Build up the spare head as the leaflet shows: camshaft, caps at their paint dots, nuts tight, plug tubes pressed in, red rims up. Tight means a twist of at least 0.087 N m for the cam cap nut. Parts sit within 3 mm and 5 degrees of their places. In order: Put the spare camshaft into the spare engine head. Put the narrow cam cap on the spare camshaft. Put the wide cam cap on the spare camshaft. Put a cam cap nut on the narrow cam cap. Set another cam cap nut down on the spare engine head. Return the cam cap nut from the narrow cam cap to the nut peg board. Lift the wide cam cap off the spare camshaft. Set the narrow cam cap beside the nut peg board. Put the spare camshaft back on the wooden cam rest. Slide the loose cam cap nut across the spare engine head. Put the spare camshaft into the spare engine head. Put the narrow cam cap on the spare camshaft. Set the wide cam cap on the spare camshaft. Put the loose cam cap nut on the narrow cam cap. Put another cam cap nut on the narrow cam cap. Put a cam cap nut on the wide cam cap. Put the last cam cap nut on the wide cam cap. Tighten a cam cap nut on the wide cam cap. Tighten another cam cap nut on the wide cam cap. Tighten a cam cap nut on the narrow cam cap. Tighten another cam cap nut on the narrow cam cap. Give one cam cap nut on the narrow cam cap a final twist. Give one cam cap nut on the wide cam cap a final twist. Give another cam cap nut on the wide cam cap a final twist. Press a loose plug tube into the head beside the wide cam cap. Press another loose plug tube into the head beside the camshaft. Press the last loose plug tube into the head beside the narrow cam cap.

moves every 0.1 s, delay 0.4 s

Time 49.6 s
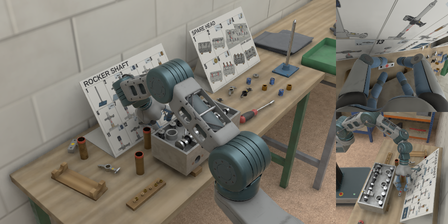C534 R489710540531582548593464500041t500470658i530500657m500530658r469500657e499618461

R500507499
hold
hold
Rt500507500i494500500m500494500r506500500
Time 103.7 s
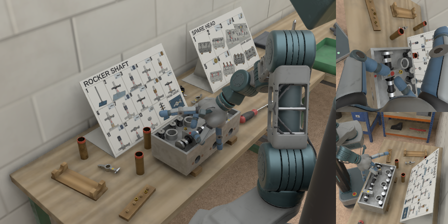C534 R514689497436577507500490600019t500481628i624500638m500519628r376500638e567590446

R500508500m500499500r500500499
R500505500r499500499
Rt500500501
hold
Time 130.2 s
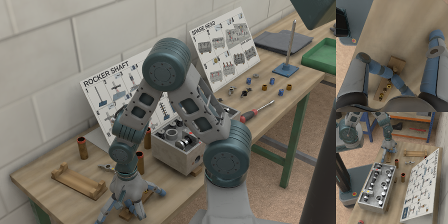C534 R468724445500600500443500582002t500490627i618500643m500511627r383500644e498594438

hold
hold
R500500500
hold
hold
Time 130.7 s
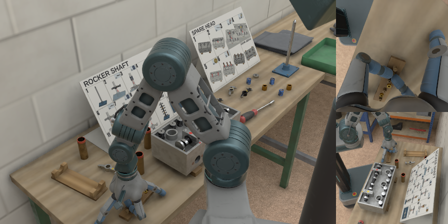C534 R468724445500600500443500582002t500490627i617500643m500511627r383500644e498593438

hold
Rt500501500i499500501r501500501
Rt500501500m500499500r501500500
Rt500499500i500500499m500501500r501500500
Rt500496500i500500499m500504500r501500500
Rt500494500i500500499m500506500r501500501
Rt500493500i503500498m500507500r497500498
Rt500495500i505500497r495500497
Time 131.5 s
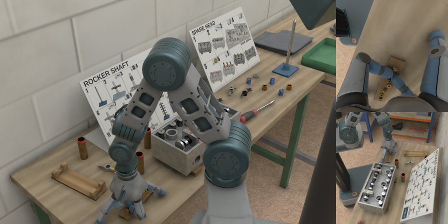C534 R468724445500600500443500582002t500490627i617500644m500511628r383500644e498593438

Rr493500495
Ri503500498
Ri502500498m500501500
hold
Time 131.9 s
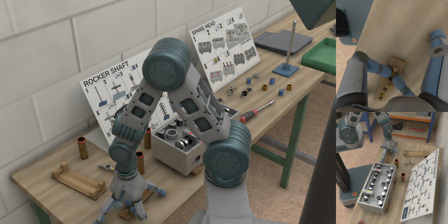C534 R468724445500600500443500582015t500483627i619500642m500517628r382500643e498593438

hold
R500494500500500499500
R500487500
R500481500
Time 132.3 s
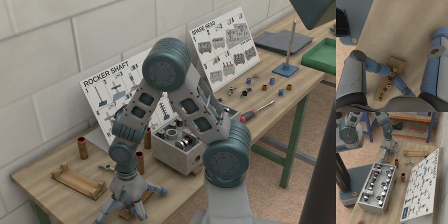C534 R468724445500600500443500582018t500481627i623500638m500519628r376500639e498593438

R500478499
R500481499
R500486500
R500493500
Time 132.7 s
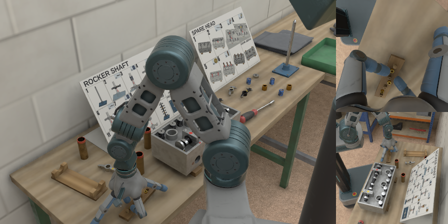C534 R468719445501600500443500582019t500481627i624500638m500519628r376500639e502591437

hold
hold
hold
hold
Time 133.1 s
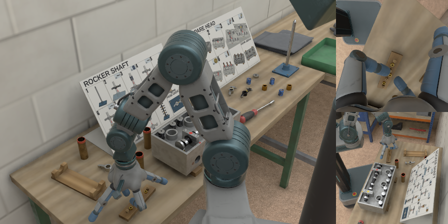C534 R468713445501600500443500582019t500481627i624500638m500519628r376500638e507588436

Rt500492511i496500504m500507511r504500503
Rt500472526i487500510m500529527r513500510
Rt500447531i476500516m500557531r523500516
Rt500439519i474500516m500566519r526500515
Rt500453504
Rm500527497r511500505
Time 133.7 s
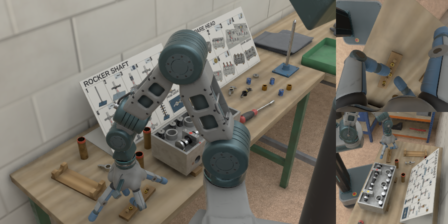C534 R468713445501600500443500582035t500472640i620500642m500526639r380500642e507588436

Rt500491498
Rt500497499i498500501
R500498500t500505499i493500500m500495499r507500500
R500491500t500512500i487500500m500488500r512500500
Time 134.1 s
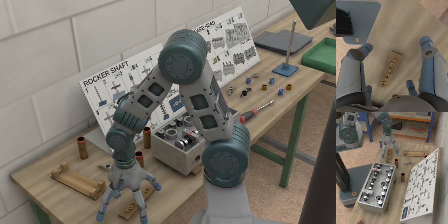C534 R468713445501600500443500582160t500410658i596500657m500590659r405500656e507588436

R500483500t500512500m500488500r512500500
R500478500501501500500t500512500i489500500m500489500r511500500
R500476500501501501500t500511500i489500500m500489500r511500500
R500476500501500501500t500511500i489500500m500489500r511500500
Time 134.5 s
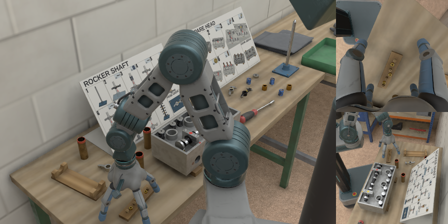C534 R468712445501600500443500582160t500410658i591500658m500590658r410500658e508587435

R500476500502500502500t500511500i489500500m500489500r511500500
R500476499503500503500t500511500i489500500m500489500r511500500
R501477499504500504500t500511500i489500500m500489500r511500500
R501479500506500507500t500511500i489500500m500489500r511500500
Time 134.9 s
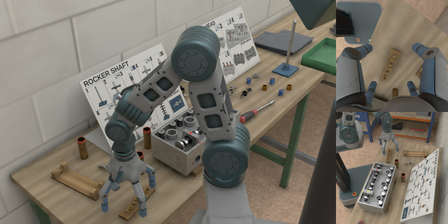C534 R468701445499600502444498583127t500428658i575500658m500574658r426500658e517584433

R501483500508500508500t500512500i489500500m500489500r512500500
R501487499508500508500t500512500i489500500m500489500r512500500
R500491499507500507500t500512500i488500500m500488500r512500500
R500495500504500504500t500512500i488500500m500488500r512500500
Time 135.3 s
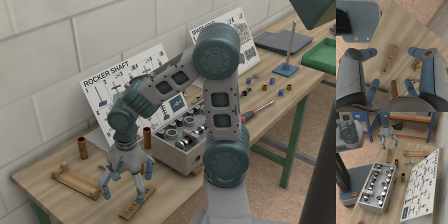C534 R468691445492599508444489582101t500442658i562500658m500561658r439500658e529582430

Rt500513500i488500500m500487500r512500500
Rt500506500i487500500m500487500r513500500
R500500500500500500500t500505500i488500500m500494500r506500500
Ri494500500m500494500r506500500
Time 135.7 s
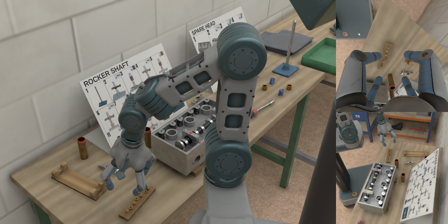C534 R468687445482597517446476581076t500455658i551500658m500550658r451500658e538582430

Rt500504499i496500499m500495499r505500499 B499500499
Rt500501500m500497500r503500500 B492500490
B480500473
B468501460
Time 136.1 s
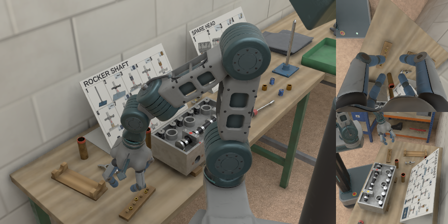C534 R468687445482597517446476580054t500464658i536500658m500538658r463500658e538582430

B460501454
B458501451
R500500500 B460501452
B467500460
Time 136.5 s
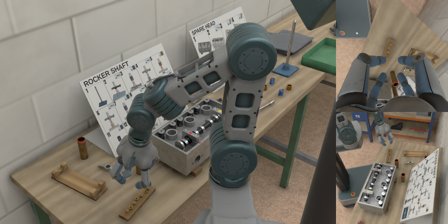C534 R482687450484597519454476585049t500466658i534500657m500534658r466500658e550582428

B479500475
hold
R497501500
hold
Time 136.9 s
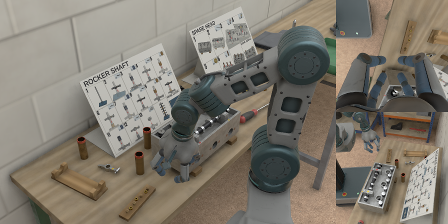C534 R507687454486597521466476591050t500466658i534500657m500534658r466500658e573582422

hold
hold
hold
hold
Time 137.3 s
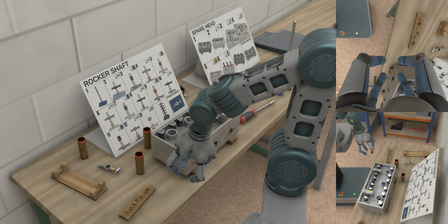C534 R512687454487597521468476592050t500466658i534500657m500534658r466500658e575582421

hold
hold
R501499502
R506495511502501501500
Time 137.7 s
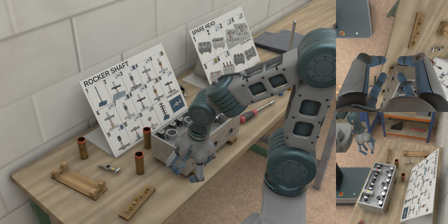C534 R512687454487597521469476592050t500466658i534500657m500534658r466500658e575582421

R512490523505503502500
R518485537507504503500
R522483547508505505500
R525483551508505506500
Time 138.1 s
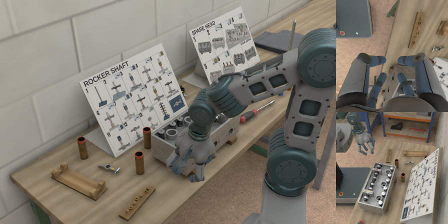C534 R513686456487597522469474592050t500466658i534500657m500534658r466500658e577582421

R527485552507505508500e510499495
R527489554504504510500
R529493554501504512500
R526496556500503513500
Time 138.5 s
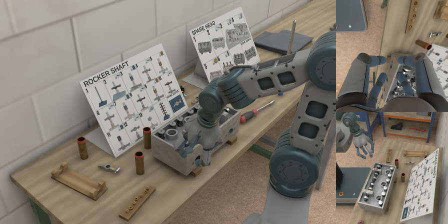C534 R520680472483593532476465591050t500466658i534500657m500534658r466500658e582582417

R526498556500503513500
R528498555500504513500
R527499555501504512500
R525502551502503510500
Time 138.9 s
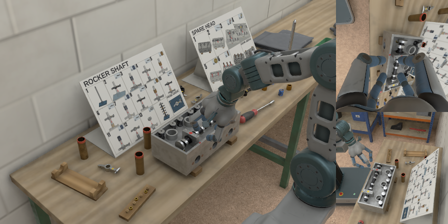C534 R530676496471589536488459590050t500466658i534500657m500534658r466500658e584583422

R522504543503503509500
R513509527502502506500
R505512512
R500509502
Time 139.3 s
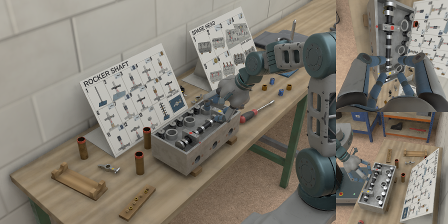C534 R541675520458583538499458591050t500466658i534500657m500534658r466500658e586587438

hold
hold
R499500500
hold
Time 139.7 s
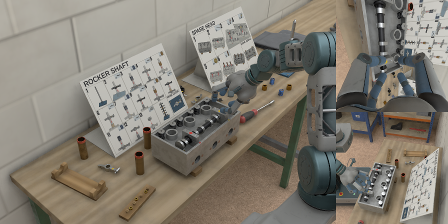C534 R546679530454579540504457590050t500466658i534500657m500534658r466500658e588591445

hold
hold
R499500500
hold
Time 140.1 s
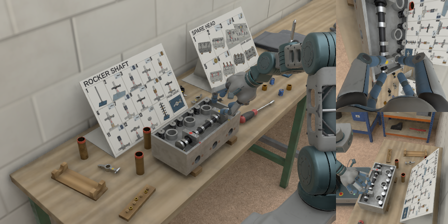C534 R546679530454579540504457590050t500466658i534500657m500534658r466500658e588591445

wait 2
R500506499e503504500
R500512499500501501500
R501514500
R500512500
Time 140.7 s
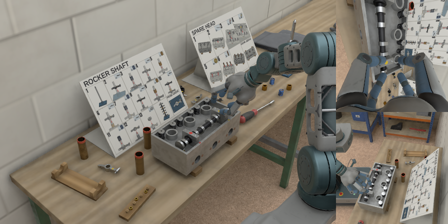C534 R545679530454579540504457590050t500466658i534500657m500534658r466500658e588591445

R500511500
R500509500
R500506500
hold
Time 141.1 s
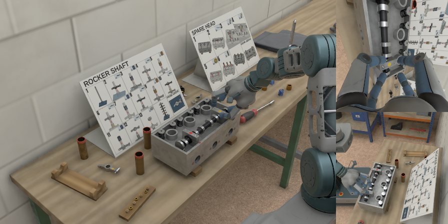C534 R545685530453579541505457590050t500466658i534500657m500534658r466500658e589593447

hold
Rt500507500i495500501m500493500r507500500
Rt500513500i489500501m500487500r513500500
Rt500513500i489500501m500487500r513500500
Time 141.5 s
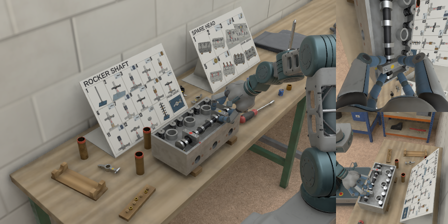C534 R546687530453579541505457590050t500466658i534500657m500534658r466500658e589594448

Rt500513500i487500500m500487500r513500500
Rt500499499i486500500m500488500r500500499
Rt500509496i492500496m500493496r513500494
Rt500515492i487500491m500487491r522500488
Rt500520490i484500487m500483487r529500485
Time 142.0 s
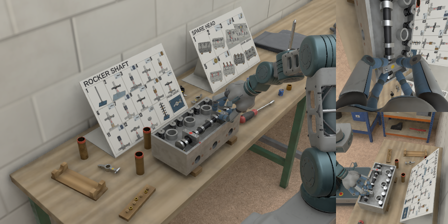C534 R546687530453579541505457590029t500475659i524500658m500523658r473500659e589594448

Rm500486490
Ri490500493m500489493
R500497501t500517492m500490494
R500495501
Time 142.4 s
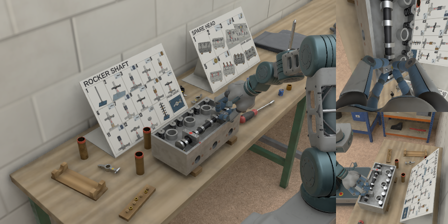C534 R546687530453579540505457590014t500477658i510500652m500510652r474500658e589594448

R499494501
R499494501
R500493501
R500493501501500500500
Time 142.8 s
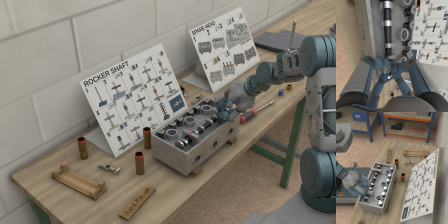C534 R546687530453579540505457590013t500477658i510500652m500509652r474500658e589594447

R500494500
R499494500
R499494500
R500494500
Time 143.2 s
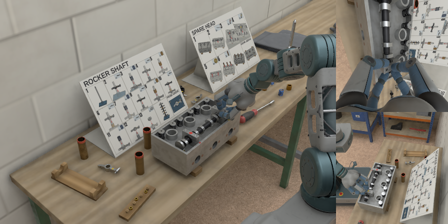C534 R546684530453579540505457590013t500477658i510500652m500509652r474500658e589593446

R500494500
R500495501
R500495500
R500495500
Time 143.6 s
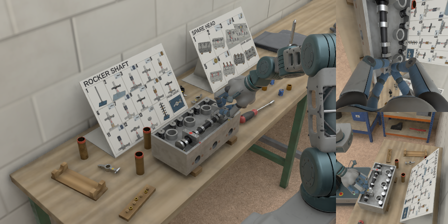C534 R545682530454579541505456590013t500477658i510500652m500509652r474500658e589592445

hold
hold
R500499500
Rr528501485
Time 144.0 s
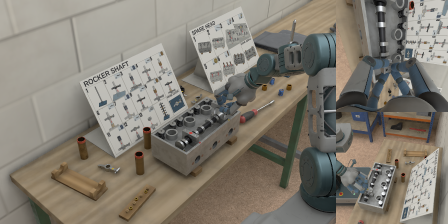C534 R545679530453578541505456590013t500477658i510500652m500509652r474500658e589591444

R499499501
R495498505500502499500
R491497511501504499500r528501485
R486498515501505499500t500516492r528501485
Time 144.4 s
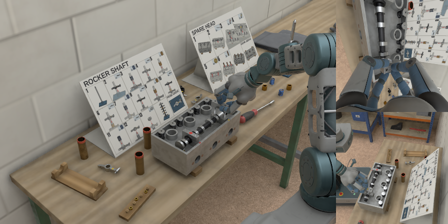C534 R545679530453578541505456590013t500477658i510500652m500509652r474500658e589591444

R485500518501506499500r528501485
R484500519502507499500r528502485
R484501518502507499500r528502485
R486504515502506499500r528502485
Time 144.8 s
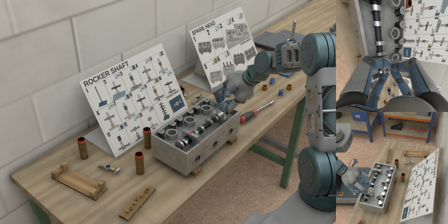C534 R543678533456579543508456589013t500477658i510500652m500509652r474500658e585591446

R489509513501505499500r528502485
R494514507501503500500r528502485
R498518502r529502485
R501516500r529502485
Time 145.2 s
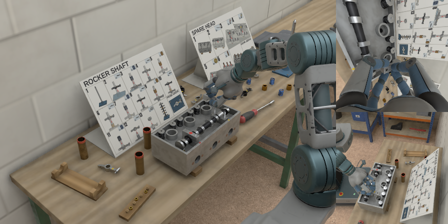C534 R535679542462578549517453587013t500477657i510500652m500509652r474500658e579593450

R500512500r529502485
R500508500r529502485
R500506499r529502485
Rr529502485
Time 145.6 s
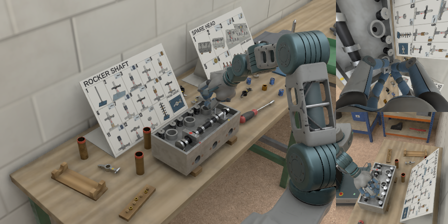C534 R534685543463578551519453586013t500477657i510500652m500509652r474500658e576595454

R500501500r529502485
Rr529502484
Rr529502484
Rt500512495i493500496m500493496r522502490
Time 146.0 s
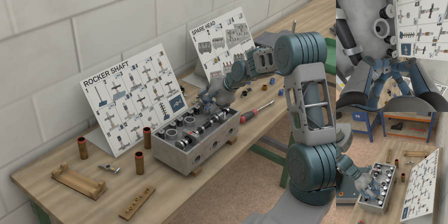C534 R534689543463578551519453586013t500477657i510500652m500509652r474500658e576596455

Rt500504498i498500498m500497498r508501497
Rt500499500i501500500m500501500r499500500
Rt500497500i503500500m500503500r497500500
Rt500496500i504500500m500505500r495500500
